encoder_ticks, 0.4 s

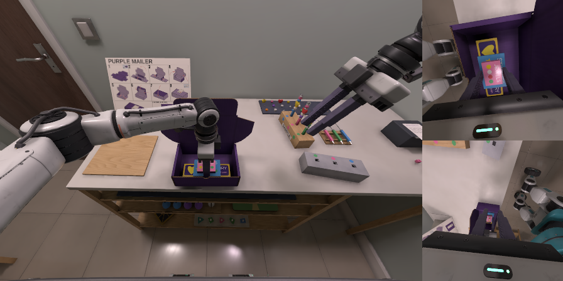R joints 84 63 -65 95 110 -96 -55, 460 -275 1040, 0 43 -90, -100 0 0, 29. L joints 77 13 -91 82 78 -85 -19, 466 17 824, 0 1 -100, 100 0 0, 57. Torso joints 359. Base. Head 0 48. Camera 149 0 1327, 67 0 -74, 0 -100 0
2999,2769,1309,3123,3301,961,1422,29,2922,2191,1016,2985,2932,1076,1827,57,359,0,0,2048,2049,2595

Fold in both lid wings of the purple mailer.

2898,2687,1318,2978,3357,1075,1306,50,2986,2248,1069,3057,2998,1028,1831,57,360,0,0,2048,2047,2594
